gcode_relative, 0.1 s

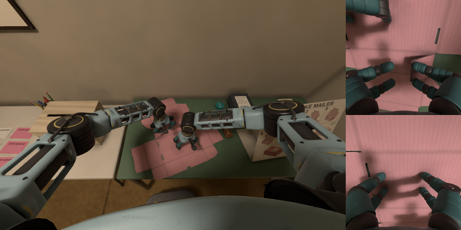R 398 -119 15, 0 0 -100, -23 97 0, 70, tips 19 -43 130, 19 43 129, -19 43 129, -19 -43 129. L 492 -14 40, 3 -13 -99, -24 96 -14, 29, tips 19 23 109, 19 -23 109, -19 -23 109, -19 24 109. Base. Head -8 55. Camera 121 -10 703, 57 -8 -82, -14 -99 0

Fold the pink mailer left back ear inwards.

T1 G91 G1 X0.0 Y0.0 Z0.0 A0.0 B0.0 C0.0 S71.6
T2 G91 G1 X0.0 Y0.0 Z0.0 A0.0 B0.0 C0.0 S29.7
